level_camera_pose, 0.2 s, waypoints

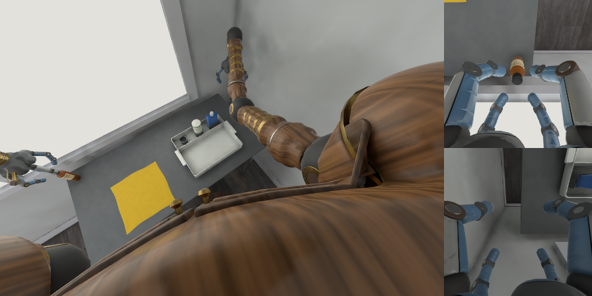R 66 734 819, 0 100 0, -99 0 16, 134, tips 0 -77 179, 77 0 179, 0 77 179, -77 0 179. L -915 763 208, 0 100 0, -17 0 -99, 71, tips 0 46 179, 45 0 179, 0 -45 179, -45 0 179. Base. Camera 941, 0 91 41, 100 0 0
R516684455500600500401500516134t500500500i500500500m500500500r500500500 L271691302500600500483500401071t500500500i500500500m500500500r500500500 B500500500

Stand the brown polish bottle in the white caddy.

R516684455500600500401500516135i500500499m500500499r500500499 L271693302500600500483500401063t500495500i495500500m500505500r505500500
